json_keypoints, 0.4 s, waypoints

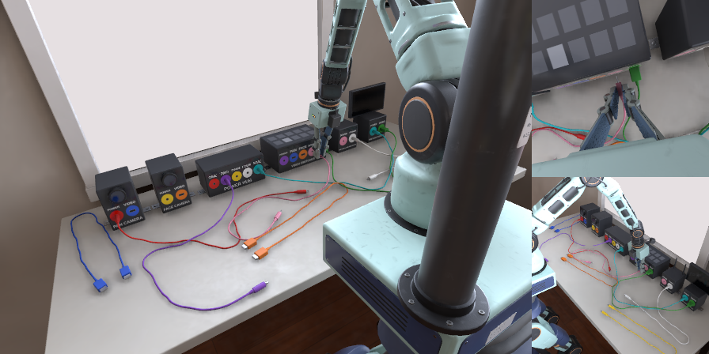R 564 -170 842, 26 -1 -97, -1 -100 1, 10. Base. Camera -208 390 1303, 79 -36 -50, -46 -88 -10
{"arm": {"points": [533.0, -168.7, 957.5, 564.5, -154.5, 841.6, 564.2, -184.9, 841.8]}, "base": [0.0, 0.0, 0.000]}

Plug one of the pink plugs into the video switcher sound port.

{"arm": {"points": [537.2, -168.6, 957.5, 568.6, -159.7, 841.6, 568.4, -179.7, 841.8]}, "base": [0.2, 0.0, 0.000]}
